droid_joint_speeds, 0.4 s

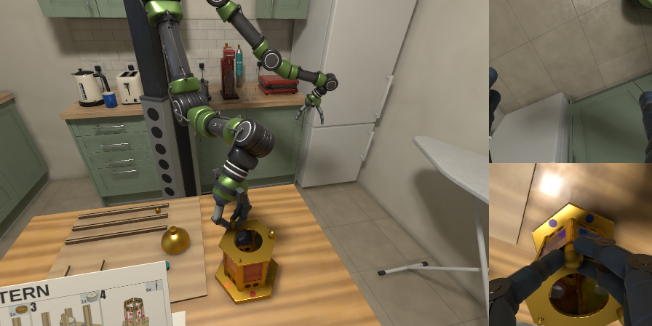R joints 36 16 85 -40 -97 -99, 439 -565 1020, 1 1 -100, 54 84 1, 8, tips 0 -13 144, 12 11 146, -12 12 146. L joints 18 37 40 -13 -116 -19, 568 399 953, 0 0 -100, -100 0 0, 126, tips 0 75 145, 12 -74 147, -12 -74 147. Torso joints 821. Base. Camera 601 -964 1484, -26 80 -54, 95 31 1

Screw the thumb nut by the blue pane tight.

[0.01, 0.02, -0.03, 0.00, -0.05, 0.07, 0.91, 0.000, -0.032, 0.010, 0.000, 0.023, 0.006, 0.000, 0.024, 0.008, 0.00, -0.01, 0.02, 0.00, -0.01, 0.00, 0.00, 0.000, 0.000, 0.000, 0.000, 0.000, 0.000, 0.000, 0.000, 0.000, 0.000, 0.000, 0.000, 0.000]
